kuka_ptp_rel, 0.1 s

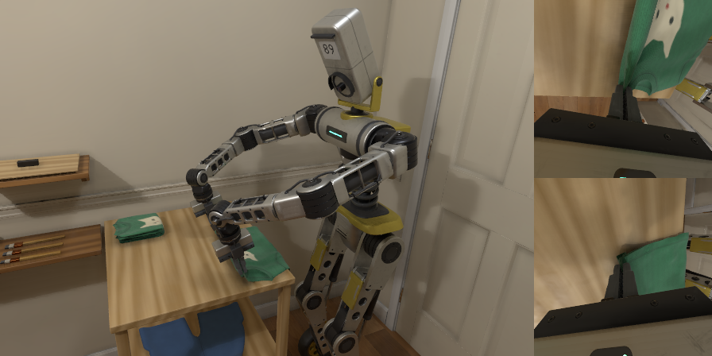R joints 68 34 -87 69 86 -88 124, 463 -221 830, -28 0 -96, -96 -2 28, 3. L joints 76 14 -104 64 98 -79 -40, 457 77 830, -28 -1 -96, -96 -2 28, 3. Torso joints 458. Base. Camera 748 950 1488, -36 -86 -36, -93 38 2

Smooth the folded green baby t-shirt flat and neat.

R: PTP_REL {A1 -0.07, A2 -1.34, A3 0.10, A4 -2.68, A5 -0.08, A6 0.11, A7 -1.33}
R: GRIP(0.0)
L: PTP_REL {A1 -0.43, A2 -0.85, A3 0.18, A4 -2.33, A5 0.04, A6 -0.15, A7 -1.43}
L: GRIP(1.2)
